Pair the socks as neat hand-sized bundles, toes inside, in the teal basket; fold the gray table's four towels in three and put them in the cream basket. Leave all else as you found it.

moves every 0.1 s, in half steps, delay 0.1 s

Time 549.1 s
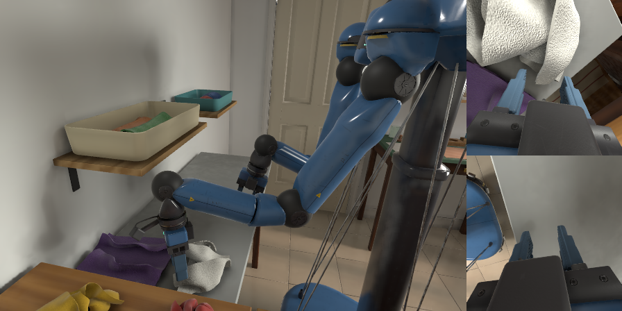C521 R511626448469595493406471518041e592602490 L470634381509599489536487408055e542592394

L491512509482506498500
L493514509482506498485
L495514507482506498500
L498514502484504498500
L500512500488502499500
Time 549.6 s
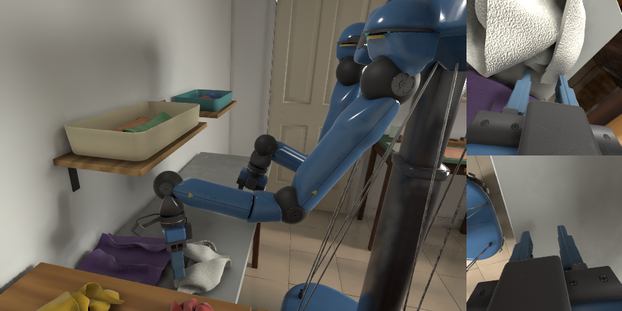C521 R511626448469595493406471518041e592602490 L468638383511595471531469410040e541592398

L500510500492502499500
L502506500
hold
hold
L502500498500500500486
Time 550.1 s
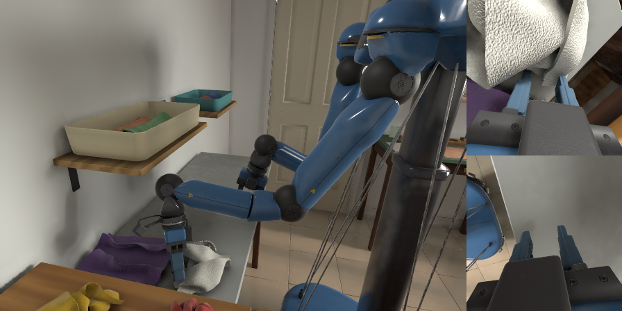C521 R511626448469595493406471518041e592602490 L468640383511594467530466411040e541592399

L502500496500500500473
L501498492
L503498492500500500461
L503498494
L502498496
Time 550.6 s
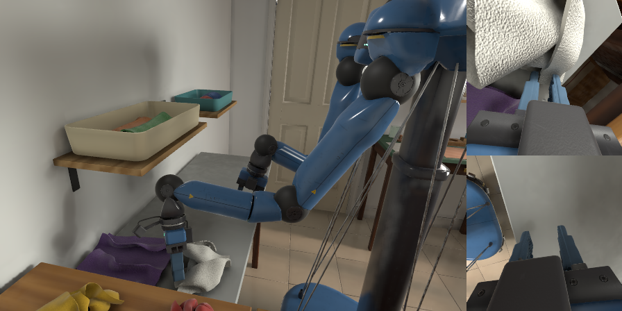C521 R511626448469595493406471518041e592602490 L468639381511594467530466411003e542592398

hold
L502500498
hold
L500500500
hold
L500498500502500502500
L502496500506498501500
